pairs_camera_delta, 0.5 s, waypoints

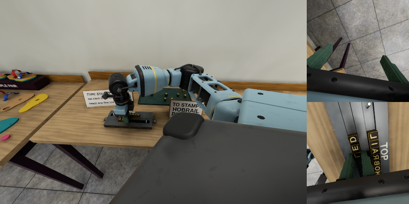R -137 88 534, 0 75 66, 5 -66 75, 17. L -415 189 2, 0 75 66, -61 52 -60, 110. Base. Head -52 41. Camera 457, 0 -75 -66

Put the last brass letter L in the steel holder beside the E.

R: position x=-4 y=+3 z=+2 grip=-17 | L: position x=+0 y=+0 z=+0 | base forward=+0 left=+0 turn_left=+0.0 | head pan=+0.1 tilt=+0.0
